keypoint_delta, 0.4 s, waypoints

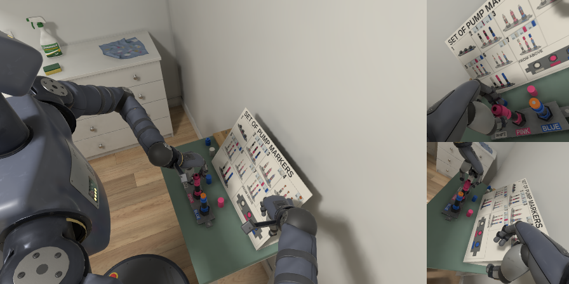R 141 727 356, 0 100 0, -8 0 100, 45, tips 15 16 124, 23 77 125, 6 77 125, -10 40 66, -22 40 60. L -81 802 568, 0 100 0, -79 0 -61, 21, tips 15 -28 125, 24 -63 126, 6 -64 126, -10 -40 66, -21 -39 60. Camera 929, -2 73 68, 100 3 0

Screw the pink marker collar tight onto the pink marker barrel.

R500500500t500500500i500500500m500500500r500500500l500500499 L500500500514500510486500489t502481494i498508498m500508497r500500497l501500497
